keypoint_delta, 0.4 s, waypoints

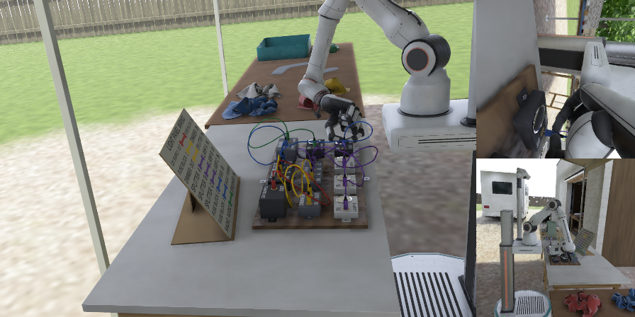R 305 625 1669, -22 55 -81, 97 0 -26, 0, tips 23 52 155, 27 78 157, 9 64 89, -15 61 79, -31 60 72. Base. Camera 687, -4 36 93, 99 11 0

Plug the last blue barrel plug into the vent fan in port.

R498505501496500501505500499t502510496i502489494m500499500r500500500l501499501 B500500500
